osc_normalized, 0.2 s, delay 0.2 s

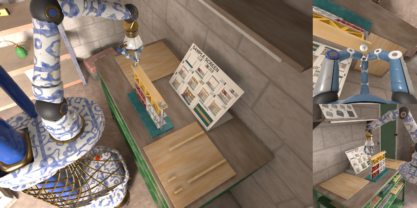R 488 176 284, 0 -1 -100, 12 99 -1, 11, tips 0 -15 132, 11 6 131, -11 6 132. Base. Camera 202 -577 992, 28 51 -81, 88 -48 0

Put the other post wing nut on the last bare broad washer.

[-0.001, -0.003, -0.065, -0.003, -0.006, 0.007, 1.00, 0.000, 0.000, 0.000, 0.000, 0.000, 0.000, 0.000, 0.000, 0.000, 0.000, 0.000, 0.000]
